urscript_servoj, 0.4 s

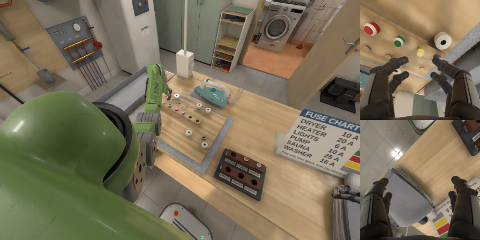R joints 29 -7 88 35 113 156 29, 468 -412 205, 0 1 -100, 58 81 1, 126, tips 18 -74 147, 18 74 147, -18 74 147, -18 -74 147. L joints 37 38 11 55 149 105 51, 594 568 93, 26 15 -95, -51 86 -1, 49, tips 18 33 147, 18 -32 147, -18 -33 147, -18 32 146. Torso joints 814. Base. Head 37 53. Camera 93 46 767, 48 37 -80, 60 -80 0
servoj([0.5135, -0.1220, 1.5362, 0.6097, 1.9774, 2.7275, 0.5115]) # right
rq_move(0) # right
set_thumb([0.018, -0.074, 0.147]) # right
set_index([0.018, 0.074, 0.147]) # right
set_middle([-0.018, 0.074, 0.147]) # right
set_ring([-0.018, -0.074, 0.147]) # right
servoj([0.6422, 0.6570, 0.1892, 0.9657, 2.6056, 1.8265, 0.8898]) # left
rq_move(156) # left
set_thumb([0.018, 0.033, 0.147]) # left
set_index([0.018, -0.032, 0.147]) # left
set_middle([-0.018, -0.033, 0.147]) # left
set_ring([-0.018, 0.032, 0.146]) # left
set_torso([0.814])
set_base([0.000, 0.000, 0.0000])
set_head([0.6481, 0.9199])

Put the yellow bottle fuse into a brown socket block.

servoj([0.6428, 0.6697, 0.1339, 0.9229, 2.6582, 1.7116, 0.9377]) # left
rq_move(218) # left
set_thumb([0.018, 0.016, 0.147]) # left
set_index([0.018, -0.016, 0.147]) # left
set_middle([-0.018, -0.017, 0.147]) # left
set_ring([-0.018, 0.017, 0.147]) # left
set_base([0.000, 0.000, 0.0002])
set_head([0.6469, 0.9199])
